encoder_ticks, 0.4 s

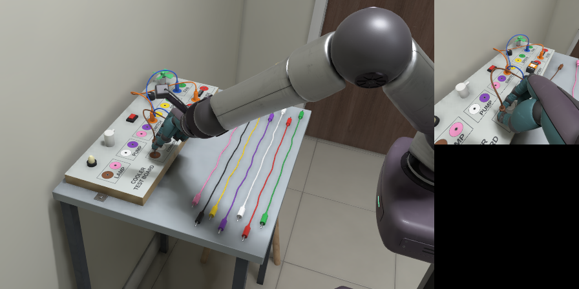R joints -46 54 -45 101 -41 10 151, 648 27 887, 55 16 -82, 26 -97 -1, 0, tips 15 36 125, 16 58 126, 7 44 65, -10 43 57, -22 41 52. Torso joints 669. Base. Camera 288 787 1534, 22 -76 -61, -94 -32 7
1523,2668,1538,3198,1585,2163,3764,0,15,36,125,16,58,126,7,44,65,-10,43,57,-22,41,52,669,0,0,2048

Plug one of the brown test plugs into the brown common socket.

1515,2689,1525,3202,1594,2136,3783,0,16,44,122,17,50,123,7,44,64,-10,43,57,-21,41,52,669,0,0,2048
